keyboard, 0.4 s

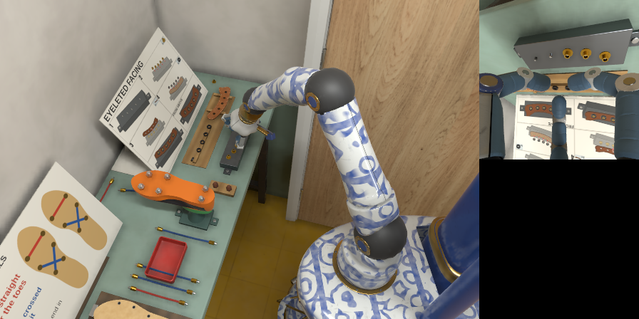R -37 1087 886, -22 92 32, -86 -4 -50, 23, tips 0 -20 132, 17 10 132, -17 10 132. Base. Camera 1178, -2 81 58, 100 3 0

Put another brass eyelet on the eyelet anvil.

> d1 r1
